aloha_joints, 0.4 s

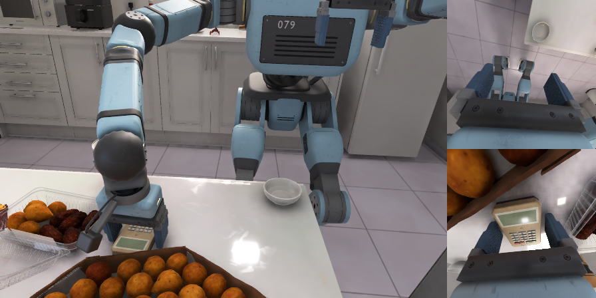R joints 82 29 -106 45 102 -78 -159, 769 -384 17, -14 1 -99, -10 -99 0, 79. L joints 101 13 -86 85 -79 98 -107, 590 -16 345, 0 0 -100, 0 -100 0, 94. Torso joints 231. Camera 1190 -218 411, -89 -3 -45, -5 100 3
[1.771, 0.219, -1.496, 1.475, -1.386, 1.706, -1.865, 1.00, 1.427, 0.501, -1.851, 0.785, 1.780, -1.363, -2.780, 0.84, 0.231]

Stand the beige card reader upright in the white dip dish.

[1.771, 0.220, -1.496, 1.475, -1.386, 1.706, -1.865, 1.00, 1.427, 0.501, -1.851, 0.786, 1.780, -1.364, -2.779, 0.29, 0.231]
